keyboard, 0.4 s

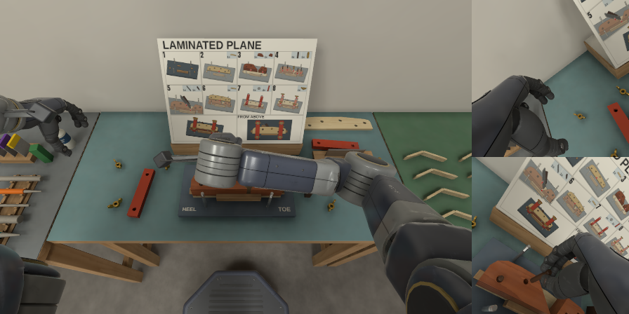R -41 512 307, 0 100 3, 0 -3 100, 1, tips 15 39 124, 24 55 125, 6 54 125, -10 42 57, -22 42 52. L -375 425 328, 0 100 0, 0 0 -100, 67, tips 15 -6 125, 24 -88 125, 7 -88 126, -10 -41 66, -22 -39 60. Base. Head 0 57. Camera 666, 0 84 54, 100 0 0

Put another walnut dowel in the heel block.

R> f4 x1
